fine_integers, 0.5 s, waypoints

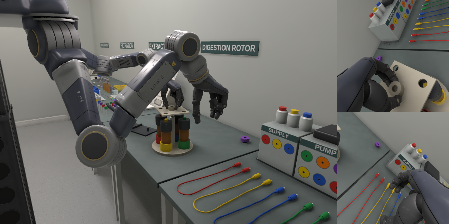R 452 -381 1032, 0 0 -100, 99 15 0, 57, tips 15 10 124, 24 83 125, 6 83 125, -10 40 66, -21 39 60. L 527 -53 977, 0 -1 -100, -73 69 -1, 23, tips 14 -28 124, 23 -67 125, 5 -65 125, -11 -43 56, -22 -42 51. Base. Camera 27 -891 1245, 48 83 -29, 87 -50 -1
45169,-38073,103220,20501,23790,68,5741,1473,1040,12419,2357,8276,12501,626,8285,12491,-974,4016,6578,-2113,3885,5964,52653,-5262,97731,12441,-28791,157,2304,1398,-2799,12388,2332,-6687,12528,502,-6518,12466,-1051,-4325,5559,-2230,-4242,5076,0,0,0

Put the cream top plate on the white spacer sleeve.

45149,-38057,103236,20499,23787,64,5708,1438,1063,12442,2432,8310,12500,606,8319,12511,-976,4020,6564,-2087,3878,5969,52610,-5204,94920,12451,-28786,157,839,1702,-5385,11493,2131,-5195,12039,575,-5562,12084,-1023,-4278,5580,-2190,-4246,5084,8,9,0
